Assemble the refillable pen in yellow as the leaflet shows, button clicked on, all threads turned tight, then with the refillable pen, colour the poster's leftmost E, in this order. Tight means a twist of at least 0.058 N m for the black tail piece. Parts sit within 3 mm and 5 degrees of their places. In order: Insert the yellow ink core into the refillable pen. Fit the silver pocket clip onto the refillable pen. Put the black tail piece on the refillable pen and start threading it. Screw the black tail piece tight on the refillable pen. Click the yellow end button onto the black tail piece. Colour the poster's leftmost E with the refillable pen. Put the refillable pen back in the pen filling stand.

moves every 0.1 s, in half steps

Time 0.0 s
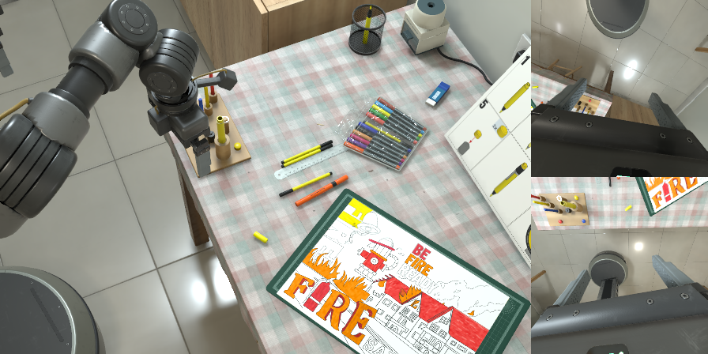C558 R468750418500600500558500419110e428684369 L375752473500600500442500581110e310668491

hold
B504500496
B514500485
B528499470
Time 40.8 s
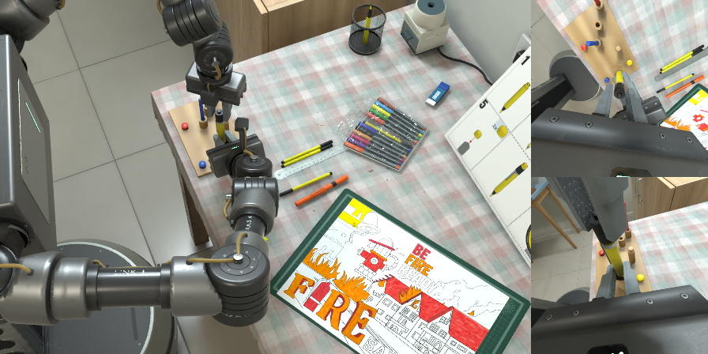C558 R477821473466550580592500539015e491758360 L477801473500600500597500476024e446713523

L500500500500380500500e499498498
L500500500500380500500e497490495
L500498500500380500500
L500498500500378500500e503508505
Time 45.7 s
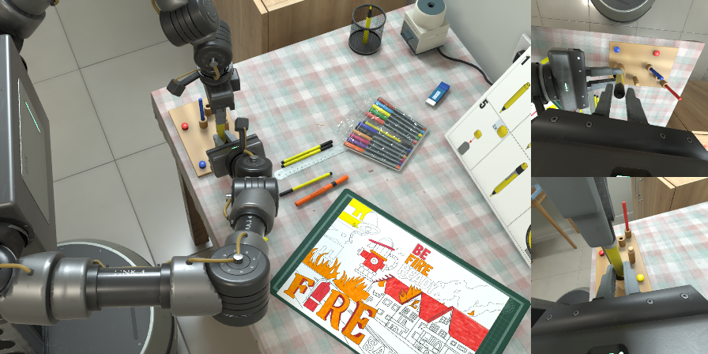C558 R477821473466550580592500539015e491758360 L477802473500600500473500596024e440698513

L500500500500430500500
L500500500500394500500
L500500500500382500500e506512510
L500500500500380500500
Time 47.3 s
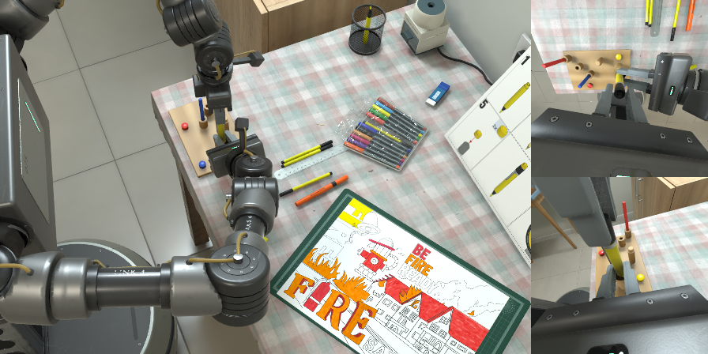C558 R477821473466550580592500539015e491758360 L477802473500600500526500403024e445710522

L498500501500378500500
L500500500500378500500
L500500500500378500500e507512503
L500500500500376500500e500494496
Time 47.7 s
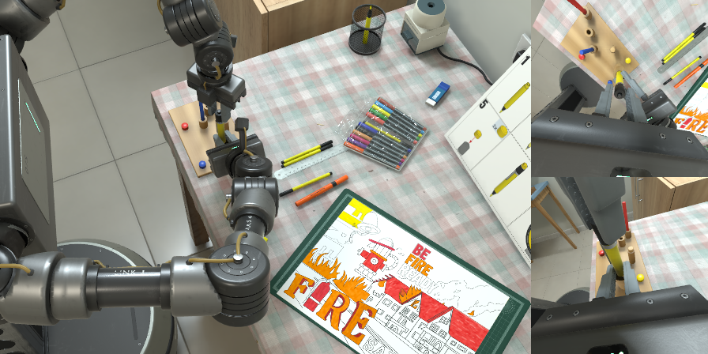C558 R477821473466550580592500539015e491758360 L477802473500600500590500456024e446713523

L500500500500378500500e497490495
L499500498500378500500
L499498498500378500500e504510502
L500500500500380500500e499496498
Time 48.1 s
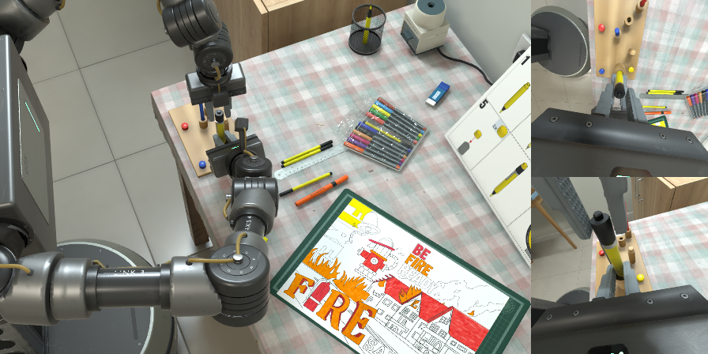C558 R477821473466550580592500539015e491758360 L477802473500600500593500537024e446713523

L500500500498378501500e496492498
L500500500500378500500
L500498500500378500500
L500500500500402500476
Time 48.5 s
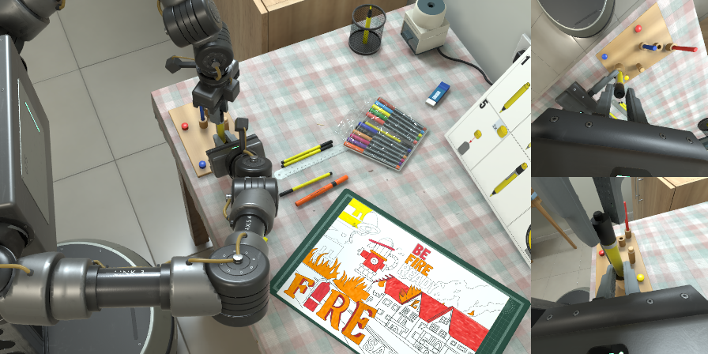C558 R477821473466550580592500539015e491758360 L477801473500600500534500594024e446714523

L500500500500448500500
L500500500
hold
L498500501500526500500e497492499
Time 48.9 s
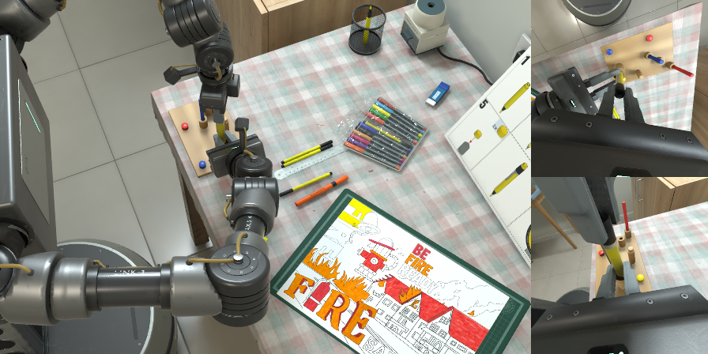C558 R477821473466550580592500539015e491758360 L477802473500600500512500599017e447715523

L498500501500570500500
L498500501500606500500
L500500500500620500500e493484493
L500500500500622500500
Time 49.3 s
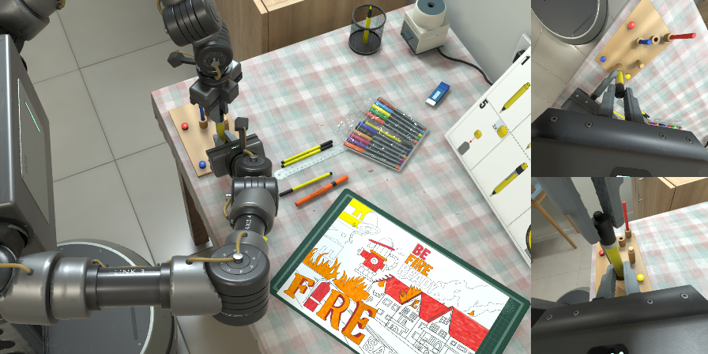C558 R477821473466550579592500539015e491758361 L477802473500600500566500575017e446712523

L500500500500622500500
L500500500500622500500e494482490
L500500500501622502500
L500500500502622499500
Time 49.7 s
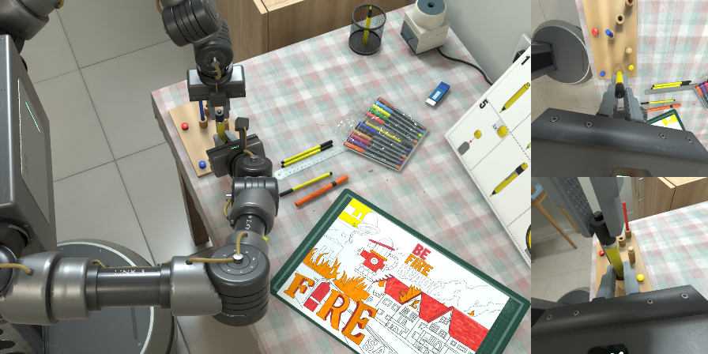C558 R477821473466550579592500539015e491758360 L477802473500600500600500500017e444709521

L500500500500620500500
L498500501500622500500e493482488
L498500501500622500500
L498500501502622499500
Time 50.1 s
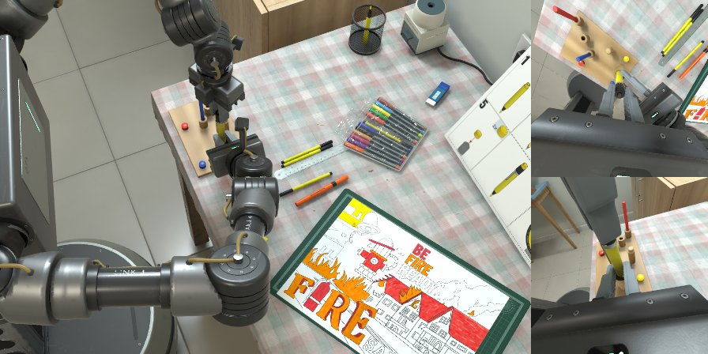C558 R477821473466550580592500539015e491758360 L477802473500600499566499425017e443706519

L500500500503620501500e495482484
L500500500503620501500
L500500500500622500500
L498500501500622500500e493482485
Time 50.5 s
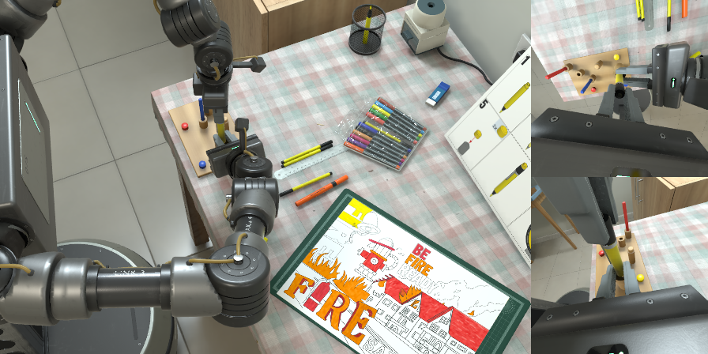C558 R477821473466550580592500539015e491759360 L477802473500600500489500401017e442703517

L498500501500622500500
L500500500502622499500
L500500500502622499500e499496494
L500500500500620500500
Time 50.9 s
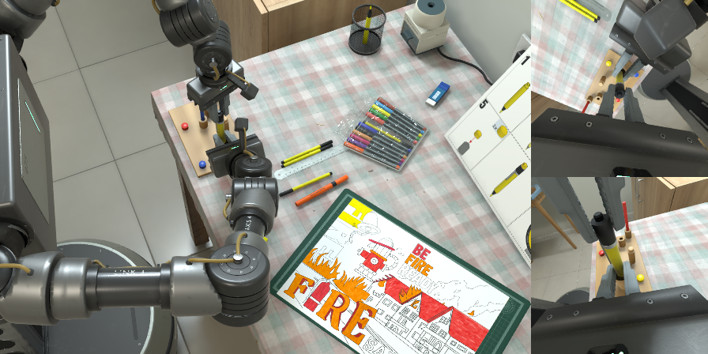C558 R477821473466550580592499539015e491758360 L477802473500600500419500442017e441700515

L501500502500622500500
L501500502500622500500e502502499
L500500500502624499500
L500502500502622499500
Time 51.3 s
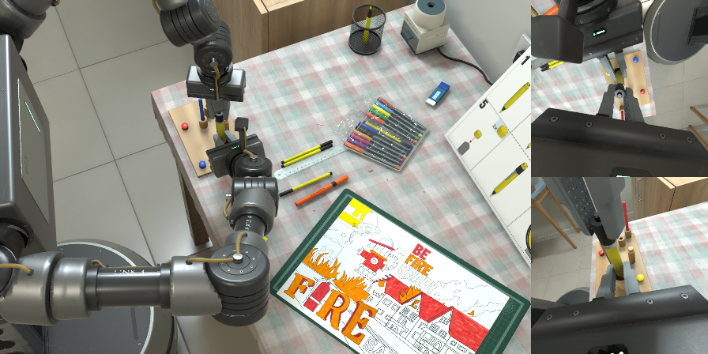C558 R477821473466550580592500539015e491758361 L477802473500600500402500522017e441700515

L500500500500622500500
L500500500500620500500
L500500500500622500500
L500500500500596500500
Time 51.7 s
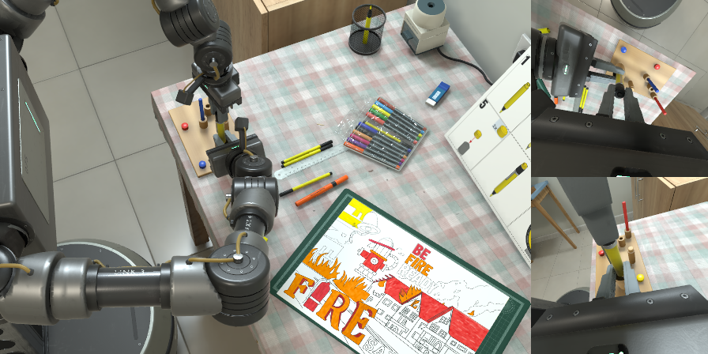C558 R477821473466550580592500539015e491758361 L477802473500600500451500587017e440698512

L500500500500552500500
hold
L500500500500502500500
hold
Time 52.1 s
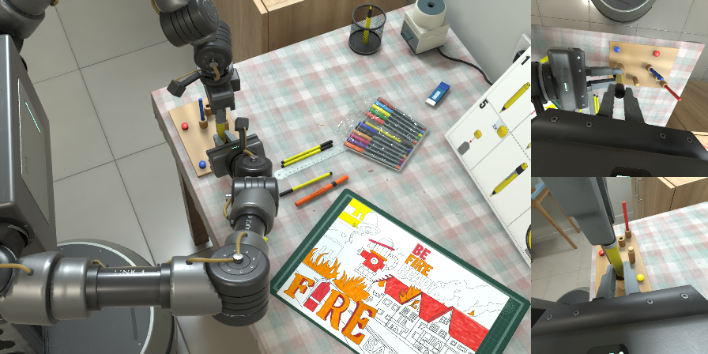C558 R477821473466550580592500539015e491758361 L477802473500600500472500596017e440697511

L500500500500500500510
L500500500500500500507
hold
hold
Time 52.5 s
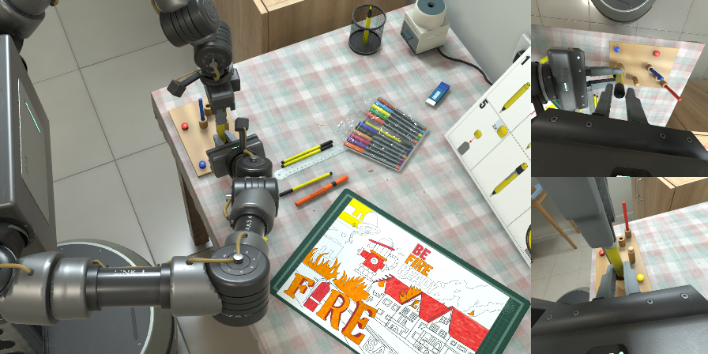C558 R477821473466550580592500539015e491758360 L477802473500600500472500596024e440697511

L500500500500492500500
L500500500500452500500
L500500500500408500500
L500500500500384500500
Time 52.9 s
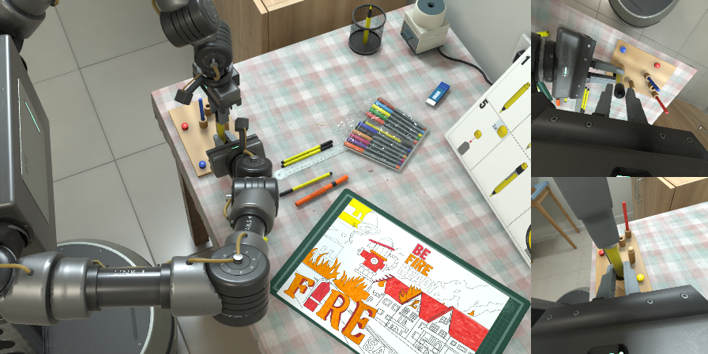C558 R477821473466550580592500539015e491758360 L477802473500600500437500577024e440698513

L498500501500376500500e506512513
L498500501500374500500
L499500498500376500500
L500500500500378500500
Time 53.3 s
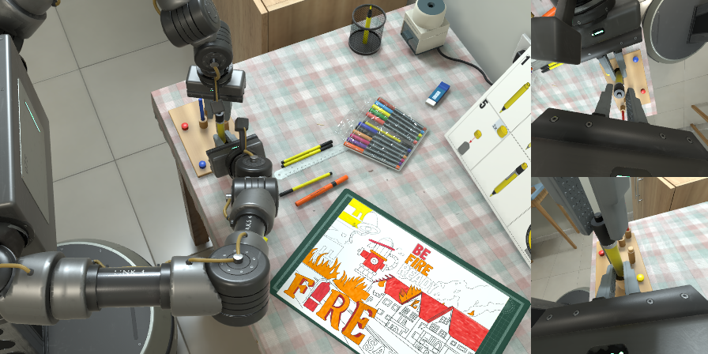C558 R477821473466550580592500539015e491758360 L477802473500600500400500503024e442701516

L500500500500376500500e505514511
L500500500500376500500
L499500498500376500500
L500500500500378500500
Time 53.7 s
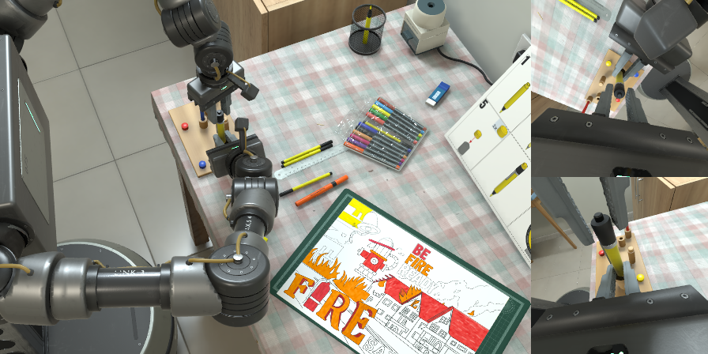C558 R477821473466550580592500539015e491758360 L477802473500600500432500427024e443705518

L500500500500376500500e505514509
L500500500500376500500
L500500500500376500500
L500498500500376500500
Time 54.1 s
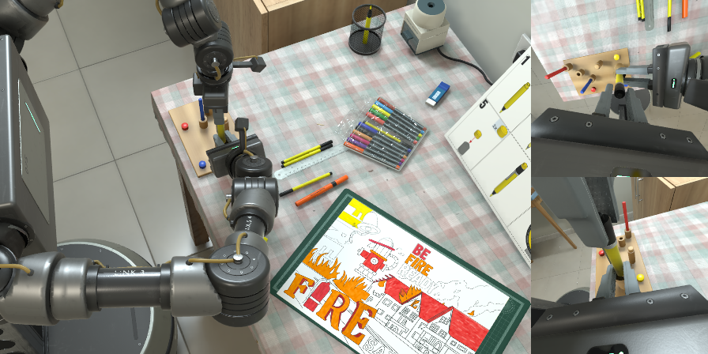C558 R477821473466550580592500539015e491758360 L477802473500600500511500401024e444708520

L500500500500376500500e506514506
L500500500500378500500
L500500500500376500500
L498500501500376500500
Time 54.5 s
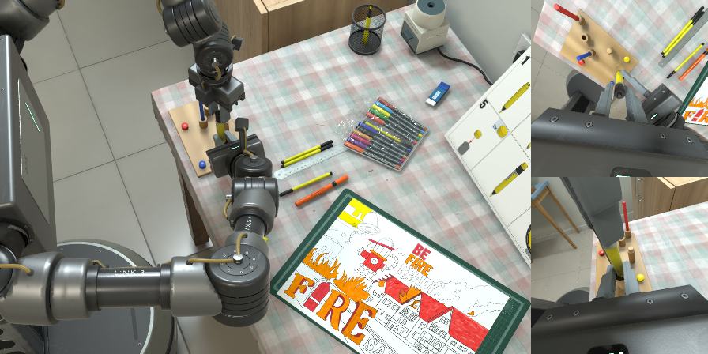C558 R477821473466550580592500539015e491758360 L477802473500600500582500443024e445712522

L500500500500384500476e505510504
L500500500500424500500
L500500500500468500500
hold
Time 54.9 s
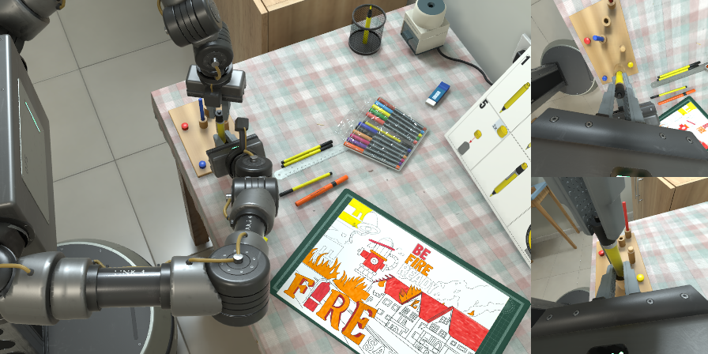C558 R477821473466550580592500539015e491758360 L477802473500600500599500484017e446713523

L500500500500508500500
L500500500500548500500
L500500500500592500500
L500500500500618500500
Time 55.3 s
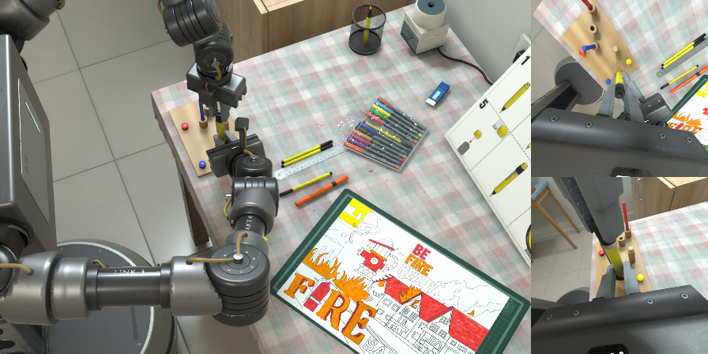C558 R477821473466550580592500539015e491758360 L477802473500600500584500446017e446712523

L499500498500624500500e494480490
L499500498500624500500
L497500499500624500500
L498500501500624500500
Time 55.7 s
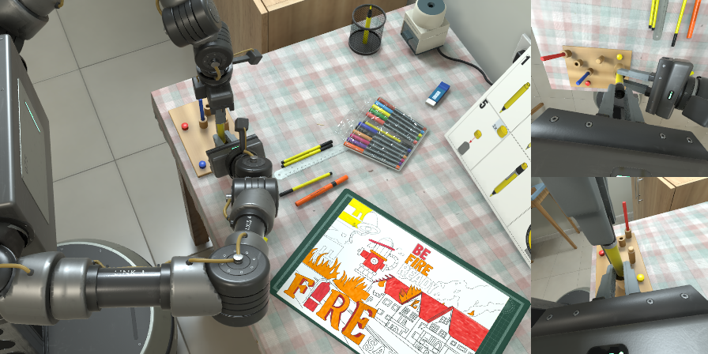C558 R477821473466550580592500539015e491758360 L477802473500600500514500401017e445709521

L498500501500624500500e493482488
L498500501501624502500
L500500500503624501500
L500500500502624499500
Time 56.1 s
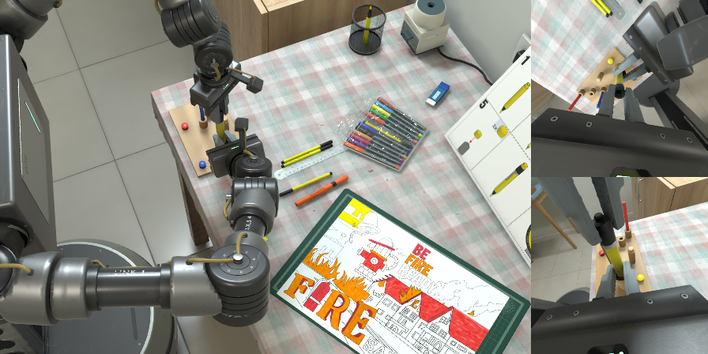C558 R477821473466550580592500539015e491758360 L477802473500600500435500424017e443706519

L500500500500622500500e493482488
L498500501500624500500
L498500501500626500500
L500500500500624500500e492482484
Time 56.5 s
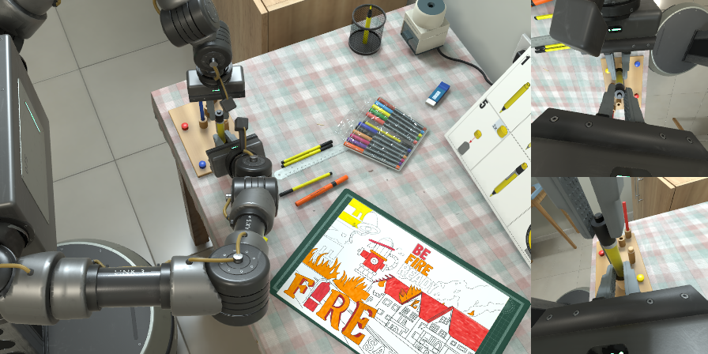C558 R477821473466550579592500539015e491758361 L477802473500600500400500500017e442703517

L500500500503624501500
L500500500503624501500
L500500500500624500500
L501500502500624500500
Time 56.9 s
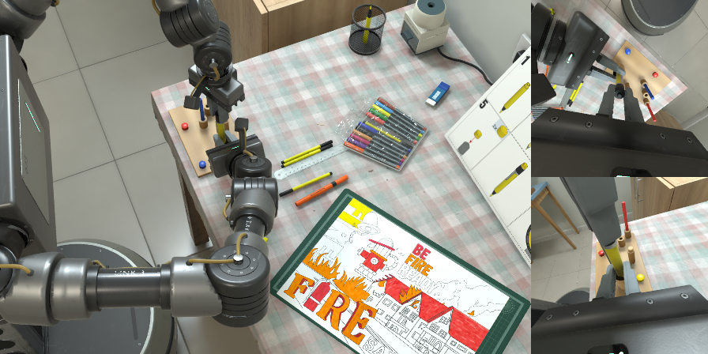C558 R477821473467550580592500539015e491758360 L477802473500600500434500575017e441699514

L501500502500618500500e493482481
L500500500500578500500
hold
L500500500500508500500
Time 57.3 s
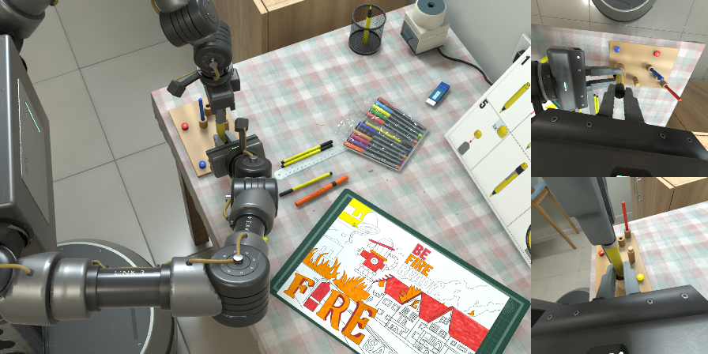C558 R477821473467550580592500539015e491758360 L477802473500600500472500596017e439697512

hold
hold
R500500500500498500519 L499500498500502500510
L499500498500502500509
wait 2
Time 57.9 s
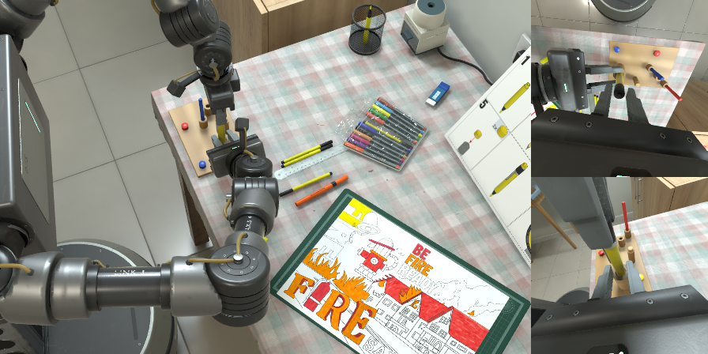C558 R477821473466550580592500539032e491758360 L477802473500600500473500596026e440697511

hold
hold
R505500485 L500490500
R515500460 L501470502
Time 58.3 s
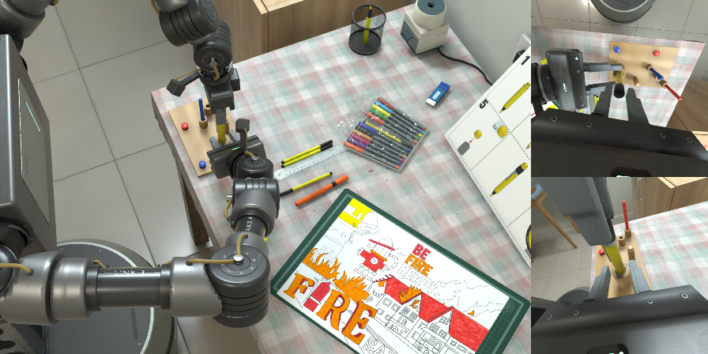C558 R478821472466550579592500540034e491758360 L477801473500600500473500596026e439697511

R527500437e499488444 L509462504e487486501
R529498426e497486438 L522472510e493492497
R527498434e497488445 L532494513501484502500
R520500452 L533508515499454503500
